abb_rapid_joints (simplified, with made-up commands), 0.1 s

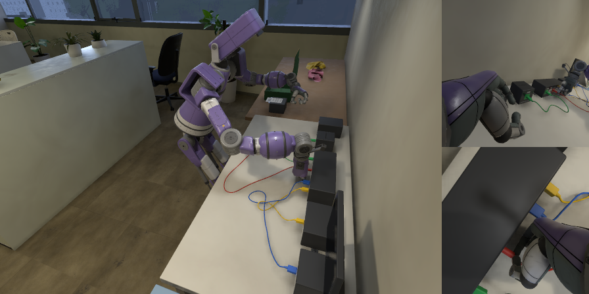R joints 75 41 -46 71 72 -89 108, 567 -229 34, 2 79 -62, 1 -62 -79, 0, tips 16 38 106, 19 53 108, 7 44 63, -10 43 56. L joints 30 57 -2 98 117 -58 -10, 464 244 142, -11 -79 -60, -94 29 -21, 9, tips 18 -30 106, 18 -64 108, 6 -44 74, -10 -40 66. Torso joints 446. Base. Camera 577 -1213 817, -33 75 -57, 93 37 -6
T_ROB_R: MoveAbsJ [75.0,40.9,-45.7,71.4,71.5,-89.0,108.4], v10, fine, tool0;
T_ROB_R: g_MoveTo 0.0;
T_ROB_R: Set_thumb [16.2,38.1,106.4];
T_ROB_R: Set_index [18.9,52.6,108.3];
T_ROB_R: Set_middle [6.7,44.5,62.7];
T_ROB_R: Set_ring [-10.2,43.0,55.6];
T_ROB_L: MoveAbsJ [29.6,56.8,-2.4,98.2,116.9,-57.8,-10.2], v10, fine, tool0;
T_ROB_L: g_MoveTo 8.6;
T_ROB_L: Set_thumb [17.6,-30.3,106.2];
T_ROB_L: Set_index [18.0,-64.0,107.6];
T_ROB_L: Set_middle [6.2,-43.9,74.5];
T_ROB_L: Set_ring [-10.1,-40.0,65.8];
Set_torso [446.4];
Set_base [0.0,0.0,0.0];

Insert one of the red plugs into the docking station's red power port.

T_ROB_R: MoveAbsJ [74.3,41.6,-45.4,73.0,71.8,-89.0,108.8], v80, fine, tool0;
T_ROB_R: g_MoveTo 0.2;
T_ROB_R: Set_thumb [20.5,55.5,94.6];
T_ROB_R: Set_index [23.2,35.3,95.2];
T_ROB_R: Set_middle [6.7,44.6,62.7];
T_ROB_R: Set_ring [-10.2,43.0,55.5];
T_ROB_L: MoveAbsJ [29.4,56.8,-2.3,98.2,116.9,-57.8,-10.3], v20, fine, tool0;
T_ROB_L: g_MoveTo 8.9;
T_ROB_L: Set_thumb [17.6,-29.4,106.2];
T_ROB_L: Set_index [18.0,-64.3,107.3];
T_ROB_L: Set_middle [6.0,-44.1,74.0];
T_ROB_L: Set_ring [-10.1,-39.9,65.7];
Set_base [0.4,0.0,0.0];
